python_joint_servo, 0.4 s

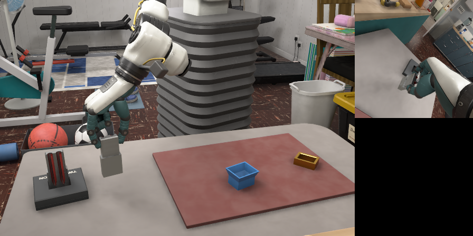R joints 34 29 61 -12 -89 79, 485 -582 132, 0 0 -100, -8 -100 0, 20, tips 15 22 124, 15 70 125, 7 45 63, -10 42 56, -22 42 51. Torso joints 341. Base. Camera 1145 -784 487, -80 45 -41, 49 87 0
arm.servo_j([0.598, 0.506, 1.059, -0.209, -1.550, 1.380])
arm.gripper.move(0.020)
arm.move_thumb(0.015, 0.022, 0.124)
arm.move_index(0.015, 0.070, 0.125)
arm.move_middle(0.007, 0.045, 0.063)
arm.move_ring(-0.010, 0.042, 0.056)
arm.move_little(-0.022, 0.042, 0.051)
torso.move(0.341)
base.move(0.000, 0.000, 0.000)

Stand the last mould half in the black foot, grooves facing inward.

arm.servo_j([0.714, 0.634, 0.757, -0.143, -1.345, 1.322])
arm.gripper.move(0.004)
arm.move_thumb(0.016, 0.038, 0.120)
arm.move_index(0.017, 0.054, 0.121)
arm.move_ring(-0.011, 0.042, 0.056)
